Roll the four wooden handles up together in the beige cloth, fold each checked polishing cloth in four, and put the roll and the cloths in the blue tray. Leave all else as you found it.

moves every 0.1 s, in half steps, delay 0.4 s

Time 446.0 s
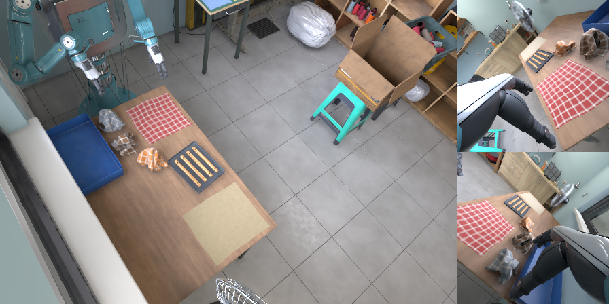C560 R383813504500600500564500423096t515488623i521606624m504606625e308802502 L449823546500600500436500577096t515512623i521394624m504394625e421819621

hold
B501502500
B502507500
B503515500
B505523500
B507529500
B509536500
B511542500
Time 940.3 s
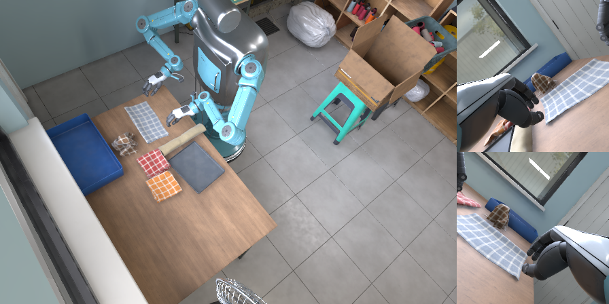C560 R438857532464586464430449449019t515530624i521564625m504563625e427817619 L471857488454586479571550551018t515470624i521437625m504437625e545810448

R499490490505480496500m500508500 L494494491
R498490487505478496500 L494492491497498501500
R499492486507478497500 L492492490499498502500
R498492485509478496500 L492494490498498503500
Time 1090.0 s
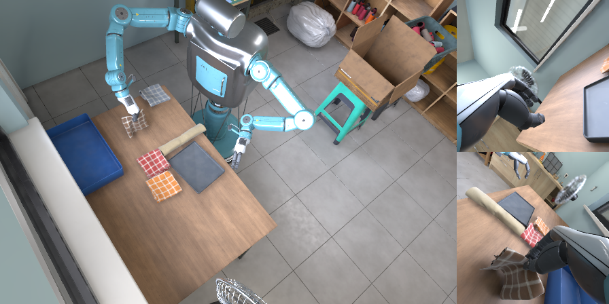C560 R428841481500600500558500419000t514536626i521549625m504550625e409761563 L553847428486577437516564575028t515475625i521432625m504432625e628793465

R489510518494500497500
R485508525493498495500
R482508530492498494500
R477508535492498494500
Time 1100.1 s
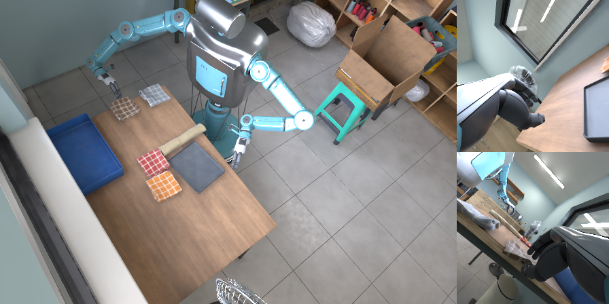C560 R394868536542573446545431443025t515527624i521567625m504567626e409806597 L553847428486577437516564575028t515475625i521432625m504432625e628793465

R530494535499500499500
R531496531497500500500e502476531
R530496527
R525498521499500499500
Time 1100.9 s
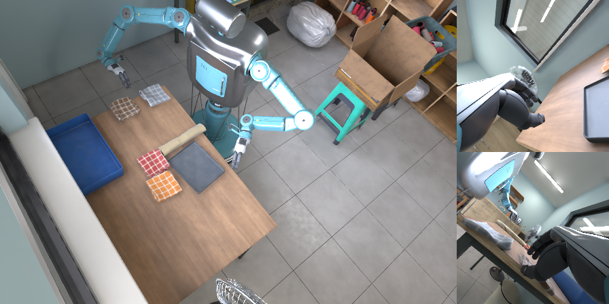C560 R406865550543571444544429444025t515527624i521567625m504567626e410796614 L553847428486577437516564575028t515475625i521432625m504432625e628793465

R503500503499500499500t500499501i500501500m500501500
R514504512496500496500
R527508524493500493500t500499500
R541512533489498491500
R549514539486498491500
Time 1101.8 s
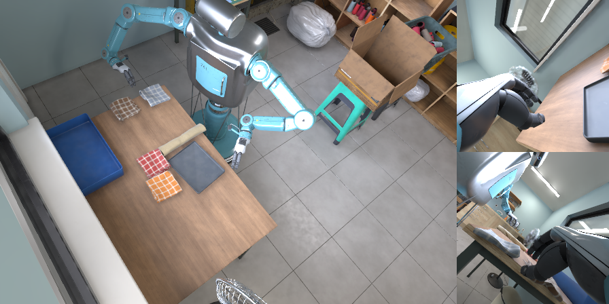C560 R414866556547564440540423449027t515526624i521568625m504567626e412798617 L553847428486577437516564575028t515475625i521432625m504432625e628793465

R525510507
hold
hold
hold
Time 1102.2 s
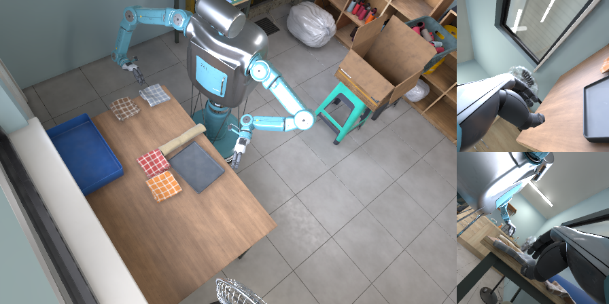C560 R425870562551554434533416457027t515525624i521568625m504567626e414802618 L553847428486577437516564575028t515475625i521432625m504432625e628793465

R500500503
R501500504 B500500502
R500500508499502499500 B501500504
R500500511 B501500506
R502500514500502500500 B501500508
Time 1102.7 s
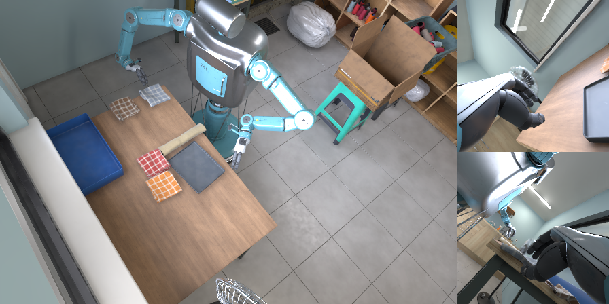C560 R427871563552553433533415458027t515525624i521568625m504567626e414803618 L553847428486577437516564575028t515475625i521432625m504432625e628793465

R502500520500504500500 B501500510
R502500523500506500500 B502500512
R501500526500506500500 B502500514
R502500527500506500500 B502500516
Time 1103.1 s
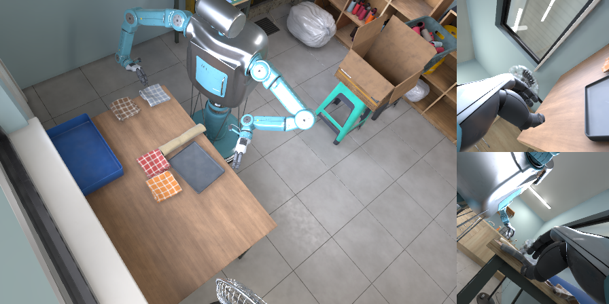C560 R427871563553552433532415459027t515525624i521568625m504567626e413803616 L555847428487577437515564575028t515475625i521432625m504432625e629793466

R503500531500506500500 B503500517
R502500534500508500500 B503500518
R502500537500508500500 B503500519
R502500539500508500500 B503500521
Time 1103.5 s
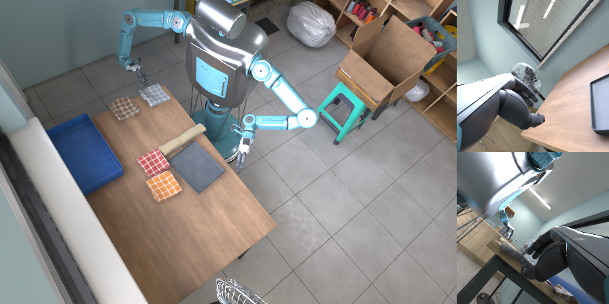C560 R427871563552553433532415459027t515525624i521568625m504567626e412802613 L560847428490577437512564576028t515475625i521432625m504432625e633793470

R503500540500508500500 B503500522
R505500541502510499500 B503500522
R504500544500510500500 B503500522
R503500544500510500500 B503500523
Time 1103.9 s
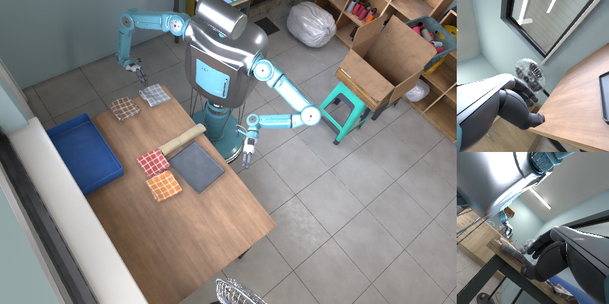C560 R426871563552552433532415459027t515525624i521568625m504567626e409800607 L567847428493577436508564576028t515475625i521432625m504432625e638793474

R504500543500508500500 B504500524
R505500542500508500500 B504500524
R504500542500510500500 B503500523
R504500544500510500500 B503500522
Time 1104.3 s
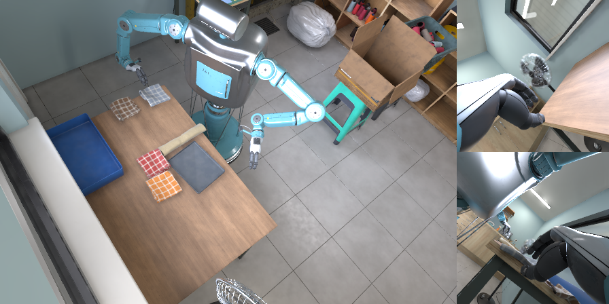C560 R427871563552553433532415458027t515525624i521568625m504567626e407800600 L576847429498577436503564577028t515475625i521432625m504432625e644793480

R503502544500508500500 B503500522
R503502539500508500500 B503500522
R503500537500508500500e504508503 B503500521
R504500536500508500500 B503500519
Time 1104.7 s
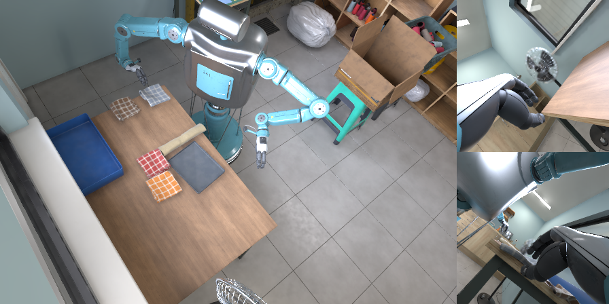C560 R427871563552553433532415458027t515525624i521568625m504567626e405800592 L585847431502577436497564577028t515475625i521432625m504432625e649793487

R502500532500508500500 B503501518
R503500531500506500500 B503501517
R504500529500506500500 B502500516
R502500525500506500500e508504518 B502499514
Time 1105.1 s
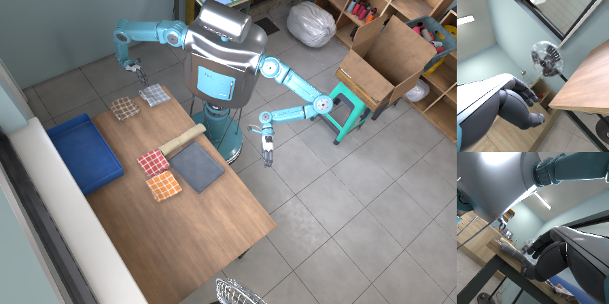C560 R426871563553553433532415459027t515525624i521568625m504567626e404802583 L594847433507577436492564576028t515475625i521432625m504432625e654793493

R501500523500504500500e508500525 B502500511
R501500519500504500500e508502525 B501500509
R501500513e507500519 B501500508
R500500511500502500500e505500513 B501500507
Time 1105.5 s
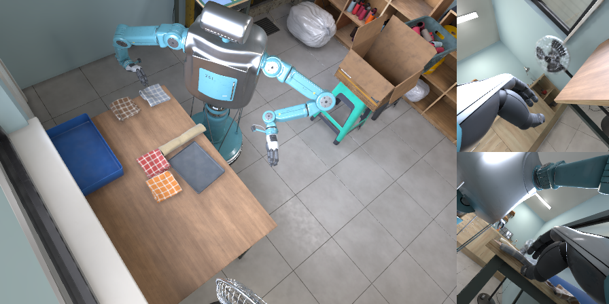C560 R427871562553553433532415458027t515525624i521568625m504567626e405804579 L600847435510577437488564576028t515475625i521432625m504432625e657793498

R500500506e503500509 B501500504
R501500504
hold
hold
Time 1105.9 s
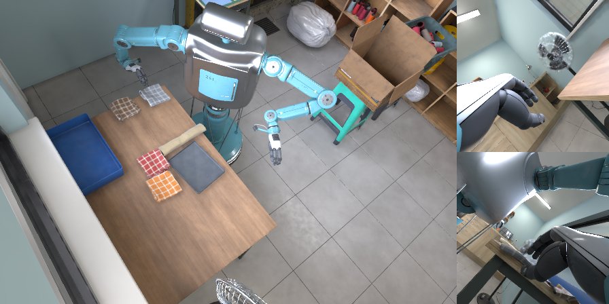C560 R426871562553553433533415459027t515525624i521568625m504567626e406804579 L603847437512577437486564575028t515475625i521432625m504432625e658793500

hold
R505502496501500502500i500501500m500501500
R509504490503500503500t500498500i500502500m500502500
R512504487505500502500
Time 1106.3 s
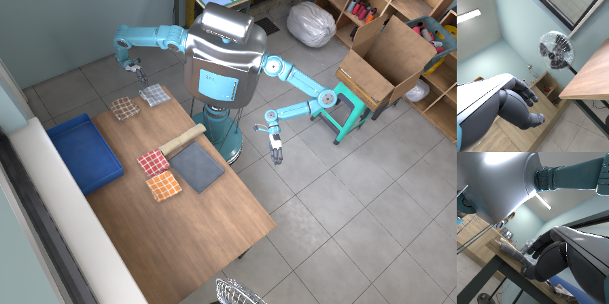C560 R426871562553553433533415459027t515525624i521568625m504567626e406804579 L604847437512577437486564575028t515475625i521432625m504432625e658793501

R514502485506502504500
R515502482504502505500
R517502481504500505500
R515500482505500502500
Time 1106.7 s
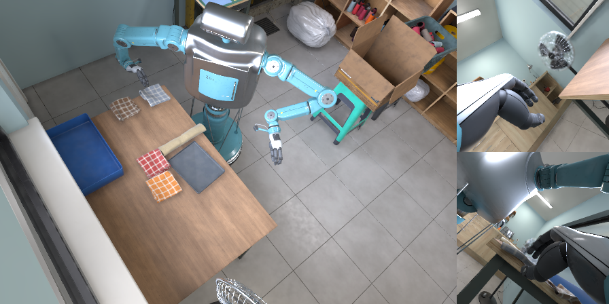C560 R428872561552555434534416457030t515524624i521569625m504569626e405802579 L604847437512577437486564575028t515475625i521432625m504432625e658793501

R515498482505500502500
R512500485
R509500488
R506500494
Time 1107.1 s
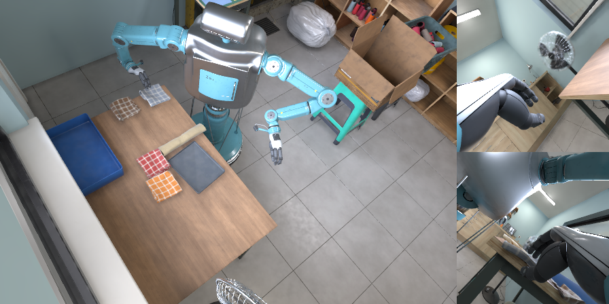C560 R432872557550559436536419454031t515524624i521569625m504569626e403798577 L604847437512577437486564575028t515475625i521432625m504432625e658793501

hold
hold
hold
Rt500505500i500495500m500494500
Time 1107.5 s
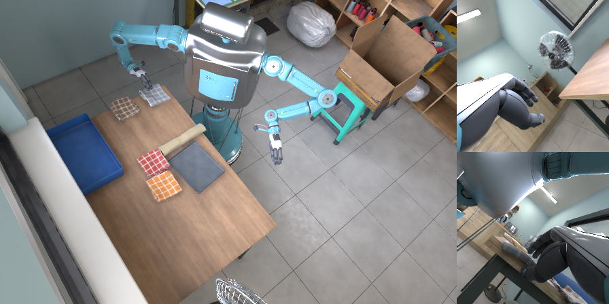C560 R434872554549560437537420453031t515524624i521569625m504569626e403797577 L604847437512577437486564575028t515475625i521432625m504432625e658793501

R499500498
R499500498501500502500t500505500i500494500m500494500
Rt500504500i500494500m500494499
Rt500504500i500494500m500494500
Rt500504500i500494500m500494500
Rt500504500i500494500m500495500
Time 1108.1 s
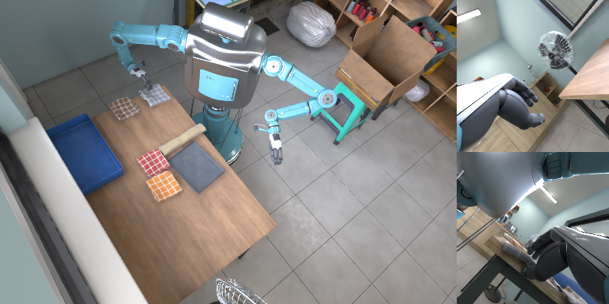C560 R434872554549560437537420453022t515528624i521565626m504564626e403796577 L604847437512577437486564575028t515475625i521432625m504432625e658793501

Rt500504500i500494500m500494500
Rt500504500i500494500m500494500
Rt500504500i500493499m500494499
Rt500505500i500493498m500494499
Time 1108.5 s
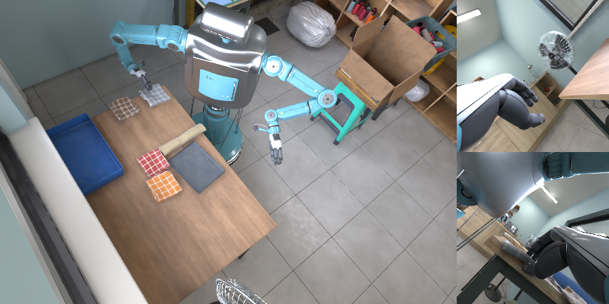C560 R434872554549560437537420453010t515532624i521558626m504557626e402796577 L604847437512577437486564575028t515475625i521432625m504432625e658793501

Rt500506500m500494499
Rt500504499i500497499m500498499
Rt501513496i499492497m501495497
Rt502521493i498486495m501492496
